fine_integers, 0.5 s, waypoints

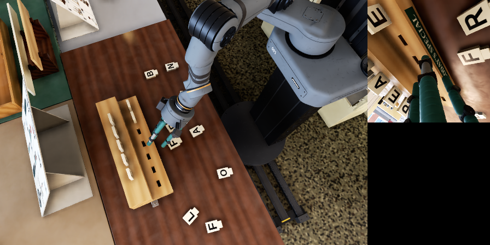R 606 26 80, 58 11 -81, -77 -24 -59, 54. Base. Camera 634 344 1013, -15 -34 -93, -92 39 1
60607,2609,8049,-20923,15719,-5754,5423,0,0,0

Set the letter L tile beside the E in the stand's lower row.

59892,22378,6481,-25914,17002,-231,5423,1,7,0
